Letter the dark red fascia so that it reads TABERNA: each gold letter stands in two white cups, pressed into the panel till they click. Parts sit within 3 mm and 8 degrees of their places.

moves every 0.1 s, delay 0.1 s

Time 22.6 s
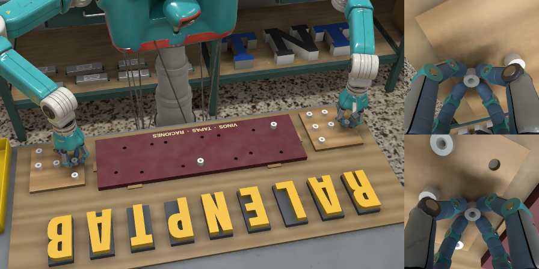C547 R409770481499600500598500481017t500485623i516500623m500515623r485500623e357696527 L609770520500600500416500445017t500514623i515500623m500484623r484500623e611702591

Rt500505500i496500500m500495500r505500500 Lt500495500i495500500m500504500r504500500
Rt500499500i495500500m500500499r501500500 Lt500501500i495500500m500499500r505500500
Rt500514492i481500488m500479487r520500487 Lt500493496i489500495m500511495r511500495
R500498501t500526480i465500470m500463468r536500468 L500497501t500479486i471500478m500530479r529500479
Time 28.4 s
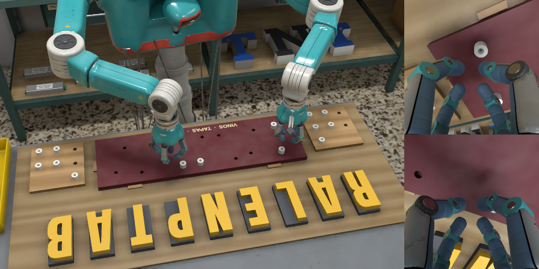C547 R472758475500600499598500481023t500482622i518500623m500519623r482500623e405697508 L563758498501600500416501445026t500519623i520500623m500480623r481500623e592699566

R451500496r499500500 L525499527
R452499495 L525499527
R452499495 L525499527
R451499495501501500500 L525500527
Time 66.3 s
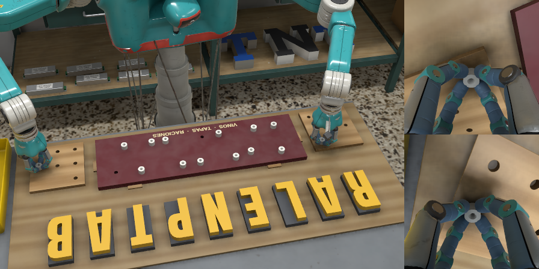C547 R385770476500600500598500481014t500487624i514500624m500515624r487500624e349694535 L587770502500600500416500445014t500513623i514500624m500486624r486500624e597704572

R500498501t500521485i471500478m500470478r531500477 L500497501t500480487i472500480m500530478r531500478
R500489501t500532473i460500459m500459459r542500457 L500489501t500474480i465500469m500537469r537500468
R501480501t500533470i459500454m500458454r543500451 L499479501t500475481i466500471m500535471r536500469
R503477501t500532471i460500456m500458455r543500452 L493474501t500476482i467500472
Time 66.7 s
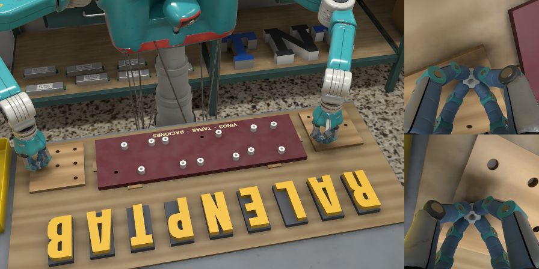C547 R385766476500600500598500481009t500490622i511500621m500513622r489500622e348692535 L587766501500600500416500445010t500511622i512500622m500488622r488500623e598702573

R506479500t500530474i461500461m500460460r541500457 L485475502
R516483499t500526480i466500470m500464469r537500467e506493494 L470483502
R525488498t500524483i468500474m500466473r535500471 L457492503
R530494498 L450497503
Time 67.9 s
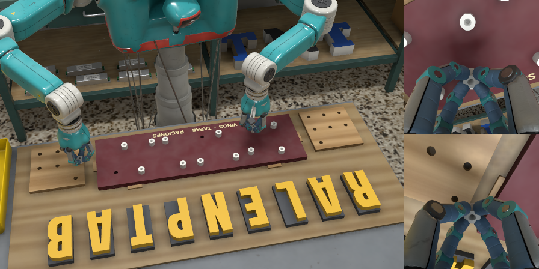C547 R420759473500600501598500481010t500489622i512500622m500513622r488500623e366695520 L530759504500600500416500445010t500511622i512500622m500488622r488500623e579701557

R531499498e521502488 L450499503
R532499498e523501488 L450499504
R531499499 L451499504
R527499499 L456498503
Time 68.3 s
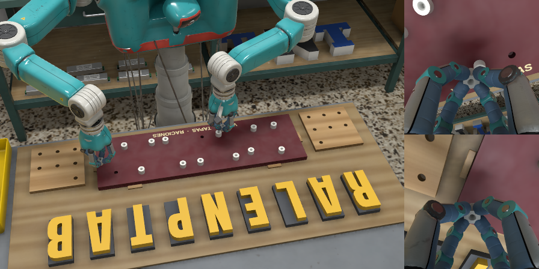C547 R434759472500600501598500481010t500489622i512500622m500513622r488500623e376697515 L508759505500600500416500445010t500511622i512500622m500488622r488500623e564701551

R522499499 L465499503
R513498499 L480499502
hold
hold
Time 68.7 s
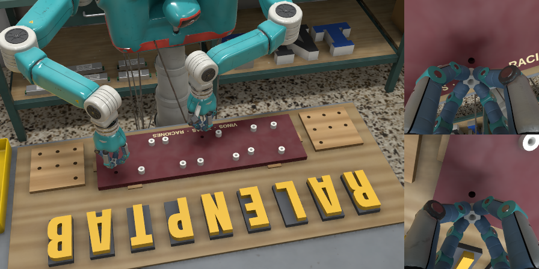C547 R440759471500600501598500481010t500489622i512500622m500513622r488500623e381697513 L498759506500600500416500445010t500511622i512500622m500488622r488500623e556701549

L500498501
hold
hold
hold
R499499501
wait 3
R500507502499500500500 L500507502
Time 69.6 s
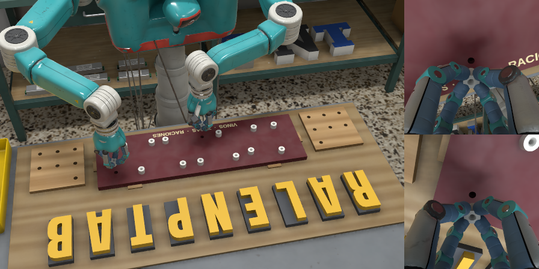C547 R440760471500600501598500481010t500489622i512500622m500513622r488500623e381698513 L498759506500600500416500445010t500511622i512500622m500488622r488500623e556701549

R500515502 L501516503500499499500
R500515502 L500516502m499534472
R499511501 L500511501
R499509501 L500509501
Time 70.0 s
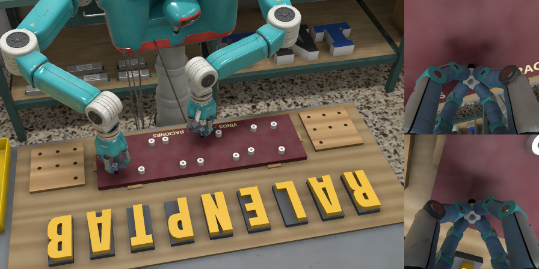C547 R440766472500600500598500481010t500489622i512500622m500513622r488500623e381701513 L499766506500600500417501444010t500511622i512500622m500488622r488500623e556705549

R500507501 L500508501
R500504501 L500504501
R500504501t500527479i465500469m499463467r538500464 L500501500
Rt500529475i462500463m499460461r541500458
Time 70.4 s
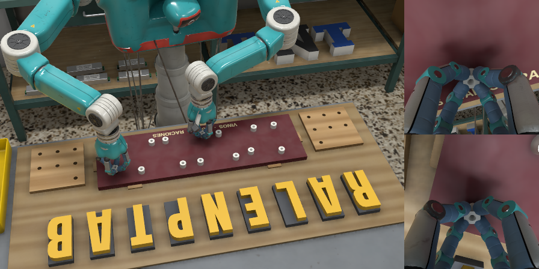C547 R440767472500600500598500481010t500490622i511500621m500513622r488500623e381702513 L499769506500600500417500444010t500511622i512500622m500488622r488500623e555706549

Rt500532472i460500457m499458455r543500452
Ri460500458m499459455
Rm499459455
R500501501m499459455
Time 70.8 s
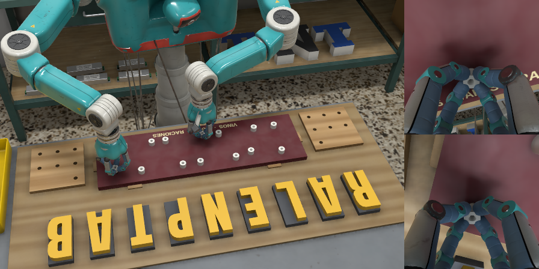C547 R440767472500600500598500481009t500490622i511500621m500513622r489500622e381702513 L499769506500600500417500444010t500511622i512500622m500488622r488500623e555706550

R501497500
R501496500
R501497500t500530475i462500462m499460459r541500456
R500500501t500525481i466500472m499464469r537500466 L500498501
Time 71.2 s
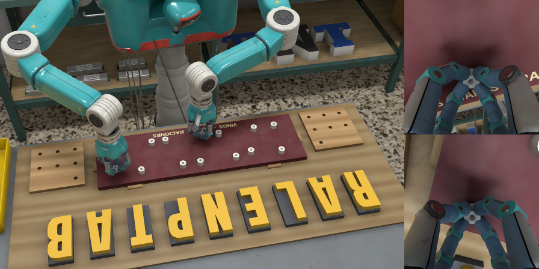C547 R440767471500600500598500481009t500490622i511500621m500513622r489500623e381701513 L499769506500600500417501444010t500511622i512500622m500488622r488500623e555706549

R500504501t500523483i469500475m499466472r535500470
R500504501m499466472
Ri468500474m499466472
Rm499466472
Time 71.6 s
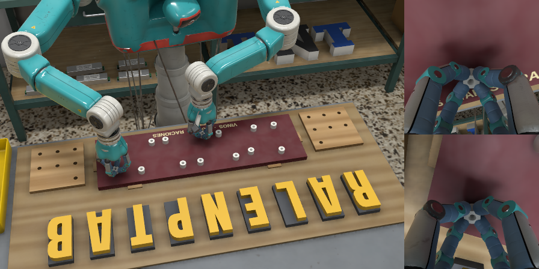C547 R440769471500600500598500481010t500489622i512500621m500513622r488500623e382702513 L499769506500600500417501444010t500511622i512500622m500488622r488500623e556706549

Rt499525481i466500471m499465469r537500466 Lm499534473r536500469
Rt499524483i468500474m499466472r535500469
R500502501m499466472 L500502501
R500508502t499525481i467500471m499465469r537500466 L501508502
R500512503t499527480i465500469m499463467r538500464 L501512503
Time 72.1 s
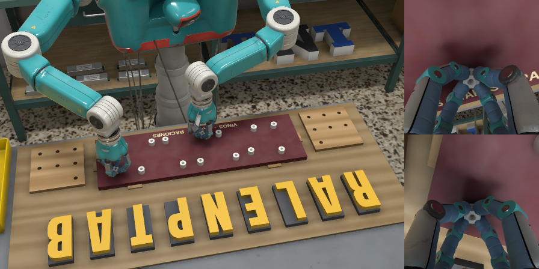C547 R440769471500600500598500481010t500489622i512500621m500513622r488500623e382703513 L499769506500600500417500444010t500511622i512500622m500488622r488500623e556707550

R499516504t499529476i462500464m499461461r541500458 L501517504t500474479i464500466m499537467r538500463
R500517504t500532471i460500457m500459456r542500453 L501518504t500471475i461500461m500540459r541500458
Lt500469472i459500456m500542454r542500453
Rm500459457 Lt500469473m500542455r542500454
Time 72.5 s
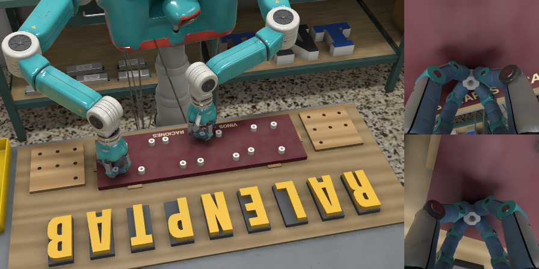C547 R440770472501600498598499481009t500490621i511500621m500512621r489500622e381703513 L498770506500600498417499444009t500511621i512500621m500488621r489500622e556707550

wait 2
R500507502t500518488i475500483m500474482r527500481 L501507502t500482489i474500482m500527482r527500481
R500499501t500499500i499500500m500499500r501500500e501495499 L500499501t500500499i499500500m500501500r501500500
R500498501t500499500i501500500m500501500r499500500 L500498501t500501500i501500500m500499500r499500500
R500497501t500498500i502500500m500502500r498500500 L500497501t500502500i502500500m500498500r498500500
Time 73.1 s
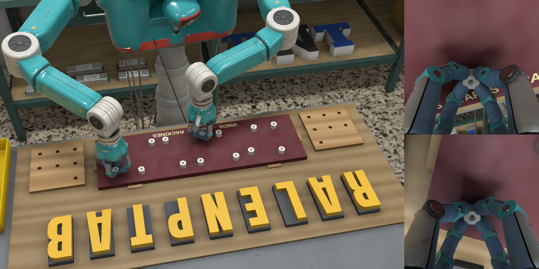C547 R440769472500600500598500481012t500488622i513500622m500514622r487500623e381702513 L499769506500600500417500444012t500513622i513500622m500487623r487500623e556707550

R499491501t500497499i502500499m500503499r498500499 L500491501t500503499i503500499m500498499r498500499
R500484501i502500499r498500499 L500483501t500502499m500498499
R500480502m500502500 L502473502r499500499
R499480503t500497501i503500501r496500501 L507467505t500502501i502500501m500497500r496500500
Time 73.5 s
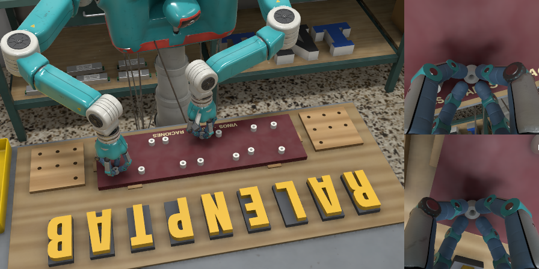C547 R440765472500600500598500481018t500485621i515500621m500516621r485500622e381699513 L499765506501600500417501445017t500516621i516500621m500485622r485500622e557703549

R497477504500501500500t500497502i503500502m500502502r496500501 L522468511t500503502i503500501m500497501r496500501
R496474507t500497502i503500502 L537472516t500503502i503500501m500497501r496500501
R496475512500501500500t500498501i503500501m500502501 L546478520
R493477516 L548482522t500502501i502500501m500498501
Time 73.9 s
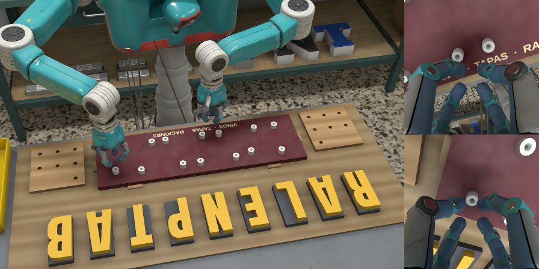C547 R439755474500600500598500480024t500482623i518500623m500519623r481500623e377694514 L511752512500600500417500445023t500518623i519500622m500482622r482500623e573696554

R491479518500501500500t500499500 L548484523
R491481520500502500500 L548484522t500501500
R491482520 L549484522
R490482520500501500500 L549484522
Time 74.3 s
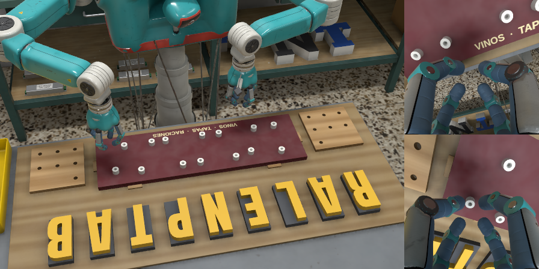C547 R435747482500600499598500478025t500481623i520500623m500520623r481500623e370690518 L532745521500600500417500445026t500520623i520500623m500480623r481500623e592692566

R490482520500501500500 L548483522
R491482521 L548483522
R491482521500501500500 L549484522
R491482520 L548485522
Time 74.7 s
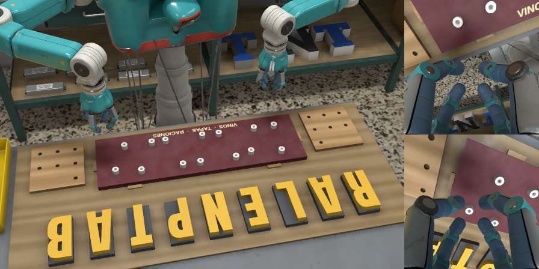C547 R431739490500600499597500477026t500480623i520500623m500520623r481500623e364685522 L554738531501600500417500445026t500520623i520500623m500480623r481500623e607687584

R492484518501501500500 L542485519500500500500
R493487514 L534488516
R496492508500501500500 L519493509
L506497503
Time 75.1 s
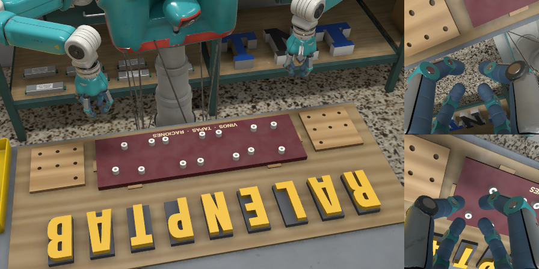C547 R427733497500600499597500475026t500480623i520500623m500520623r481500623e360682525 L571733539501600500417500445026t500520623i520500623m500480623r481500623e613684597

hold
L500499500500500500500
hold
R499499501t500499500i501500500m500501500r499500500
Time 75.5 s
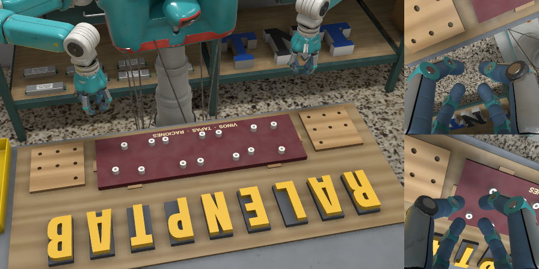C547 R427733497500600499597500475026t500480623i520500623m500520623r481500623e360682525 L572733539500600500417500445026t500520623i520500623m500480623r481500623e613684598

Rt500492503i511500503m500508503r488500503
Rt500475505i534500505m500525505r462500504
Rt500462503i554500498m500542503r443500496
Rt500458497i559500487m500544497r443500488
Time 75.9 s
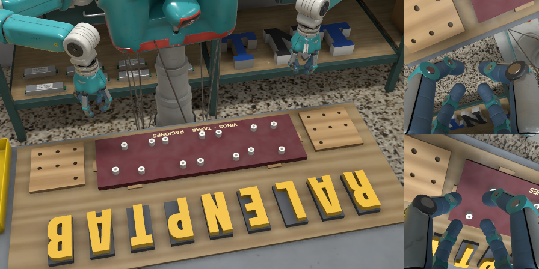C547 R427733497500600499597500475055t500465628i539500628m500534627r460500628e360682525 L572733539500600500417500445026t500520623i520500623m500480623r481500623e613684598

Rt500469495m500532495r461500486
Ri522500489m500517495
Rt500494498i511500493r489500492
Ri509500494r491500493
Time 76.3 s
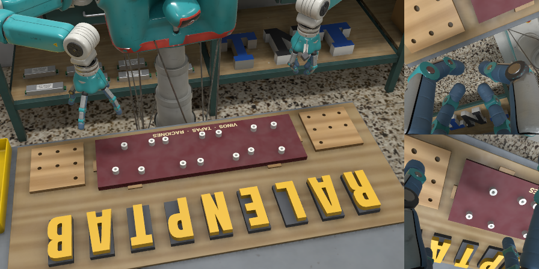C547 R427733497500600499597500475126t500428624i588500615m500571624r412500615e360682525 L571733539500600500417500445026t500520623i520500623m500480623r481500623e613684598

Ri507500494 B500500501
B500500508
B500500521
R501499501i503500497r499500499 B500500537
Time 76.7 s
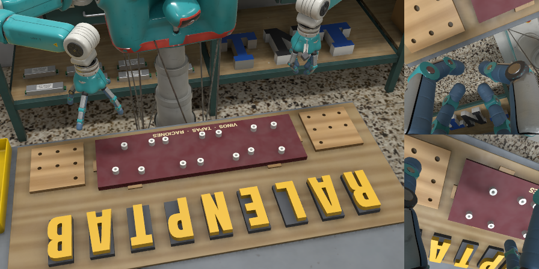C547 R428733496500600499597500476126t500428623i593500611m500573623r404500609e362682523 L572733540500600500417500444026t500520623i520500623m500480623r481500623e613684601

B499501550
Ri503500497 L501499501 B499503559
R501499500e501497500 B500505567
Re501497500 B500506570
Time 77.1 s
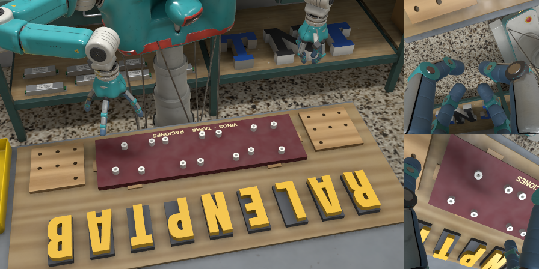C547 R446733491500600499600500492126t500428623i593500611m500573623r404500608e378682504 L581733557501600500427500431026t500520623i520500623m500480623r481500623e612684625

B500508569
B500511564
B500513557
B500515548
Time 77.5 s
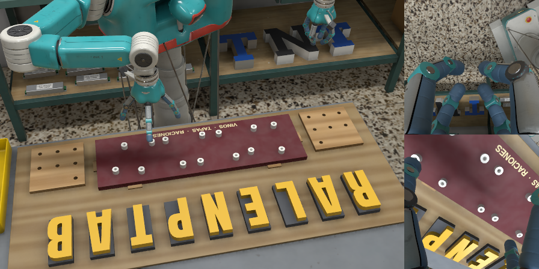C547 R470733488500600499599500512126t500428623i593500612m500573623r404500608e399682488 L589733579501600500442500418026t500520623i520500623m500480623r481500623e606684651

B502517538
B503519524
hold
R498499500
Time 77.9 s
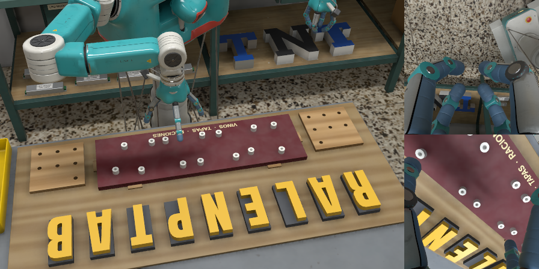C547 R482733488500600500598500521126t500427623i593500612m500573623r404500608e409682482 L592733590500600500451500413026t500520623i520500623m500480623r481500623e602684661

L498498501
hold
R500499500 L500499500
hold
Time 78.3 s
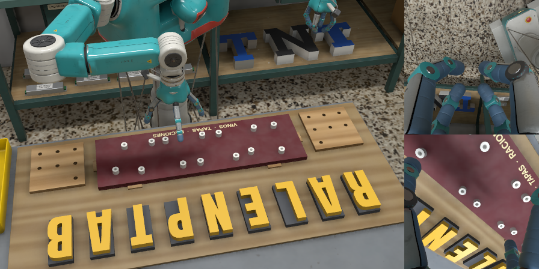C547 R482733488500600499598500521126t500428623i593500612m500573623r404500608e409682482 L592733590500600500451500413026t500520623i520500623m500480623r481500623e602684661

hold
hold
hold
R493501492t500503500m500497500 B500500500
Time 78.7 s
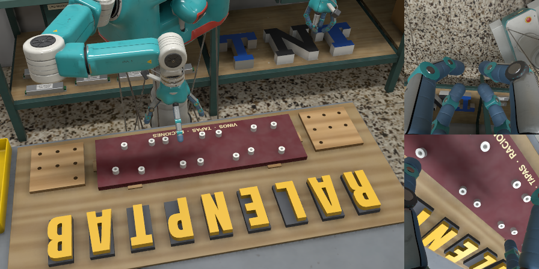C547 R481733488500600499598500521126t500427623i593500612m500573623r404500608e409682483 L592733590500600500450500413026t500520623i520500623m500480623r481500623e602684661

R487503484t500511500m500489500
R481505479t500512500m500488500
R480507473t500511500m500489500
R480508471t500507500m500489500
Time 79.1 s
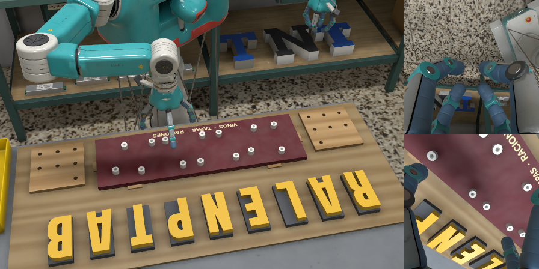C547 R475735480500600499598500521110t500438623i593500612m500562624r404500608e401682484 L591733590501600500450500413026t500520623i520500623m500480623r481500623e602684661

R479507472t500505500m500489500 L500499501
R478507472t500505500m500489500
R478507472t500506500m500489500
R479507472t500507500m500489500
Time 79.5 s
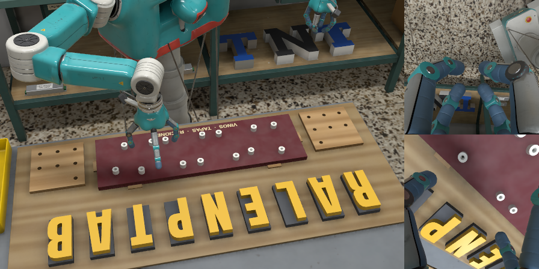C547 R466739467500600500598500521090t500446623i593500612m500550624r404500608e395683486 L591733590501600500450500413026t500520623i520500623m500480623r481500623e602684661

R479507472t500508500m500495500
R478507472t500508500m500495500
R478507472t500508500m500497500
R479507472t500507500
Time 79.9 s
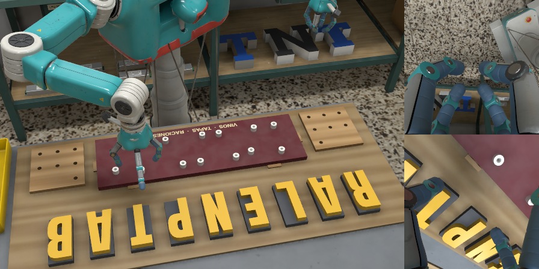C547 R457743454500600500598500521073t500455623i593500612m500542624r404500608e392684487 L591733590500600500450500413026t500520623i520500623m500480623r481500623e603684661

R479507472t500507499i503500498m500484497r502500502e499502500
R478507472t500502500i504500497m500499500r500500501e501502499
R478507472500501500500e503503498
R479507472t500499500
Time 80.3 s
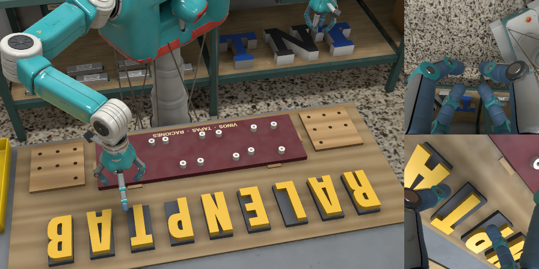C547 R448747441500600500598500521059t500462623i595500610m500534623r404500609e392685487 L592733590500600500450500413026t500520623i520500623m500480623r481500623e602684661

R479507472m500503500r499500499
R479510473
R480513475
R485517482 L499499500
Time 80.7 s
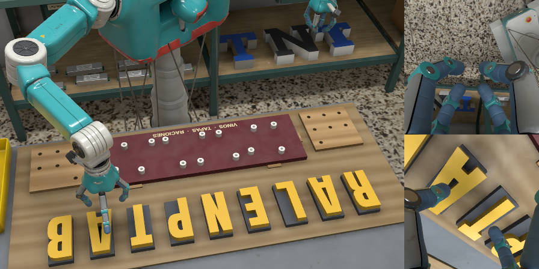C547 R439752428500600500598499520064t500461623i595500610m500539623r405500610e396690485 L592733590501600500450500413026t500520623i520500623m500480623r481500623e602684661

R491518490
R496511496
R498503500
hold
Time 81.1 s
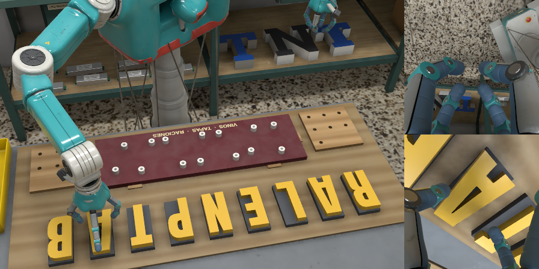C547 R436758424500600500598500520065t500461623i595500610m500539623r405500610e397693485 L591733590500600500450500413026t500520623i520500623m500480623r481500623e602684661

hold
hold
hold
R500498500
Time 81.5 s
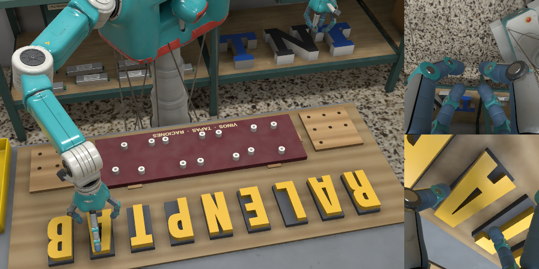C547 R436758424500600500598500520065t500461623i595500610m500539623r405500610e397693485 L591733590500600500450500413026t500520623i520500623m500480623r481500623e602684661

R501498500
hold
hold
hold
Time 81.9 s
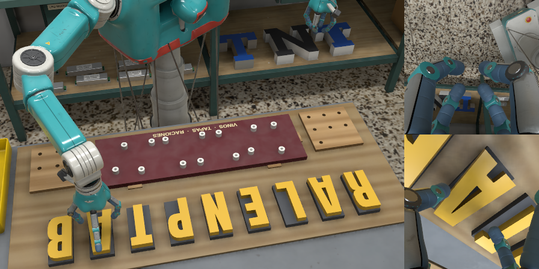C547 R436758424500600500598500520065t500461623i595500610m500539623r405500610e398693484 L591733590500600500450500413026t500520623i520500623m500480623r481500623e602684661

R498516501
R497533500500500501500t500504500m500496500
R498531500t500505500m500495500
R499518501t500505500m500495500
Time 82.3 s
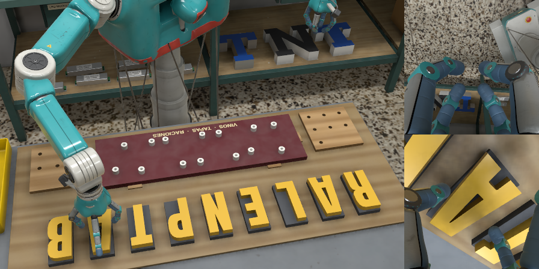C547 R436767424499600500598501520061t500463623i595500610m500538623r405500610e399698484 L591733590501600500450500413026t500520623i520500623m500480623r481500623e602684661

R499507501t500505500m500495500
Rt500505500m500495500
Rt500505500m500495500
Rt500505500m500500499
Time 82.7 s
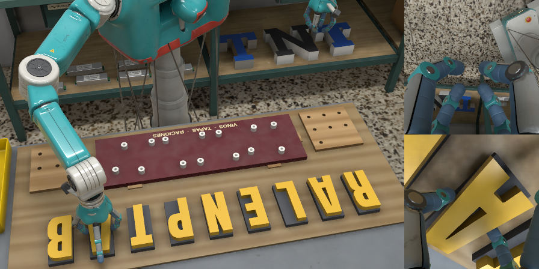C547 R436771424500600500598501520051t500469623i595500610m500533623r405500610e399699484 L591733590500600500450500413026t500520623i520500623m500480623r481500623e602684661

Rt500508497i501500499m500488496r499500499
Rt500522490i499500501m500466484r501500501
Rt500533480i496500503m500452467r504500503
R499497501t500535477i494500505m500450461r506500505
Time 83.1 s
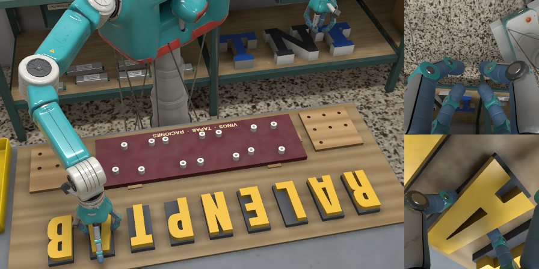C547 R436771424500600500598500520047t500472622i594500610m500532623r406500610e399699484 L591733590500600500450500413026t500520623i520500623m500480623r481500623e602684661

R499489500i494500505r506500505
R500480502i495500504r505500504
R501474509t500534478i495500503m500450462r505500503
R501474518
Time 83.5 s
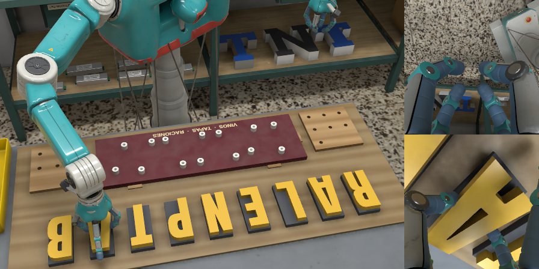C547 R436765424499600500598501520046t500473622i588500616m500532623r412500616e397695485 L591733590500600500450500413026t500520623i520500623m500480623r481500623e602684661

R503483533e477479510
R504493546i495500503r505500503
R504497553
R504498554i494500503r506500503
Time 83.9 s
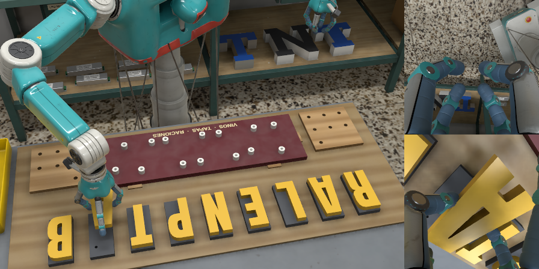C547 R437760440499600499598501520045t500473622i583500618m500531623r417500618e385686490 L591733590500600500450500413026t500520623i520500623m500480623r481500623e602684661

R505499553
R505500553
R505500553i497500501r503500501
R505499552
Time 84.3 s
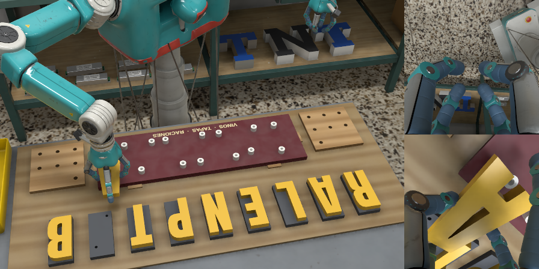C547 R439760464499600499598501520045t500473622i578500621m500531623r422500621e378681496 L591733590500600500450500413026t500520623i520500623m500480623r481500623e602684661

R504500546
R504500537
R502499522
hold
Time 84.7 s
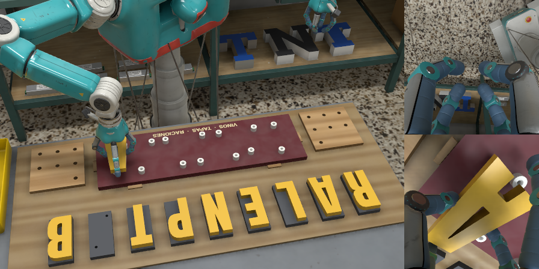C547 R441760482499600499598501520045t500473622i576500621m500531623r424500621e376679498 L591733590500600500450500413026t500520623i520500623m500480623r481500623e602684661

R500499501
R500499500501500500500
hold
hold
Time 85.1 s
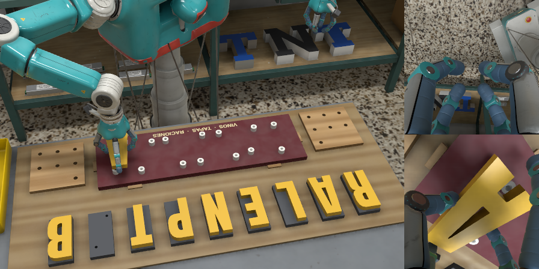C547 R441761482499600500598501520045t500473622i576500621m500531623r424500621e376679498 L591733590500600500450500413026t500520623i520500623m500480623r481500623e602684661

R499502500499500499500
R499505499499500498500
R500506499499500498500
R500506500
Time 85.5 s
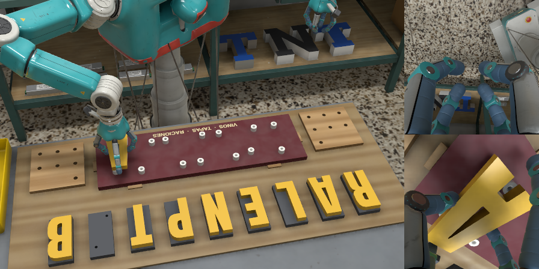C547 R441762482501600500598499520045t500473622i576500621m500531623r424500621e375679498 L591733590501600500450500413026t500520623i520500623m500480623r481500623e602684661

R500506501
R499506500
R499507500
R500507501
